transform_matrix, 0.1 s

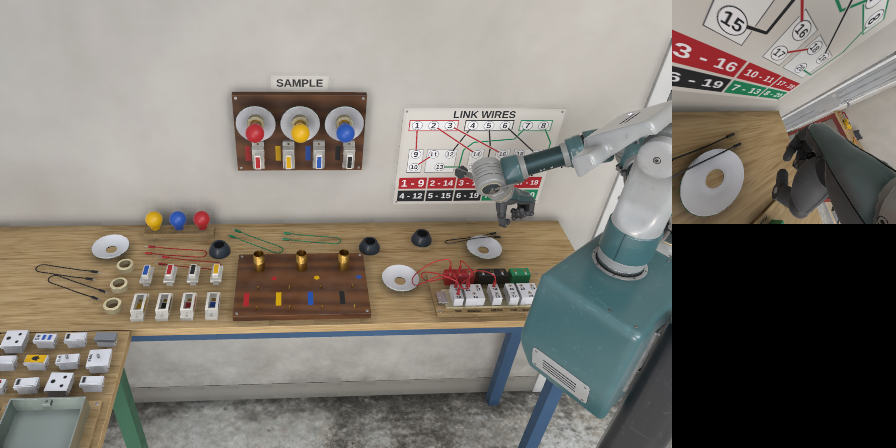R 447 -381 964, -21 -9 -97, 2 -100 9, 4, tips 17 33 106, 18 61 108, 6 44 74, -10 40 66, -22 39 59. Base. Camera -174 769 1916, 59 -51 -63, -63 -77 3
matrix: 0.977 0.020 -0.214 0.447 0.001 -0.996 -0.088 -0.381 -0.215 0.086 -0.973 0.964; gripper: 0.004; thumb: 0.017 0.033 0.106; index: 0.018 0.061 0.108; middle: 0.006 0.044 0.074; ring: -0.010 0.040 0.066; little: -0.022 0.039 0.059
base: 0.000 0.000 0.000

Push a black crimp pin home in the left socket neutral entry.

matrix: 0.939 0.279 -0.199 0.457 0.251 -0.956 -0.152 -0.396 -0.233 0.092 -0.968 0.958; gripper: 0.005; thumb: 0.017 0.032 0.106; little: -0.021 0.039 0.059
